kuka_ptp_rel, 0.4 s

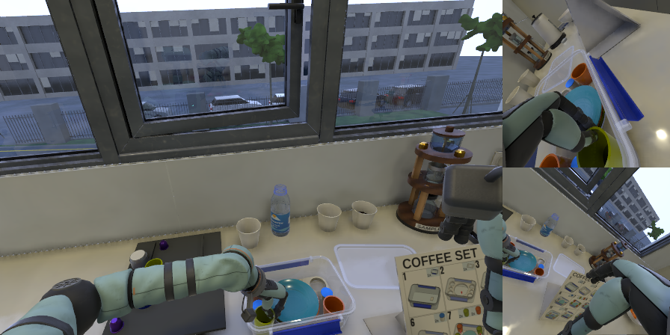R joints 150 66 -94 126 133 -94 117, 363 -79 1212, 0 -1 -100, 100 0 0, 81, tips 13 -10 103, 18 89 104, 3 90 105. L joints 51 52 -55 98 79 -61 26, 511 153 807, -10 2 -100, -73 68 8, 0, tips 12 -33 103, 17 -42 105, 4 -45 105. Torso joints 236. Base. Camera 153 36 1394, 83 36 -43, 38 -92 -5

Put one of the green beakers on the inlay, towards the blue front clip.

R: PTP_REL {A1 -0.05, A2 0.00, A3 -0.01, A4 -0.03, A5 -0.04, A6 0.02, A7 -0.04}
L: PTP_REL {A1 1.41, A2 1.35, A3 0.44, A4 1.85, A5 1.87, A6 -1.84, A7 1.61}
